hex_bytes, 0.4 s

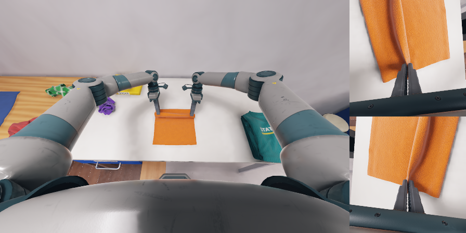R 123 705 470, -9 91 -40, -3 40 91, 4. L -119 704 482, 9 91 -40, -5 -40 -91, 4. Base. Head 0 57. Camera 1567, 0 84 54, 100 0 0

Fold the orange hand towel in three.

8037F58318627FD7EFFFF7FF8108417B08077F9FFF800800800800800
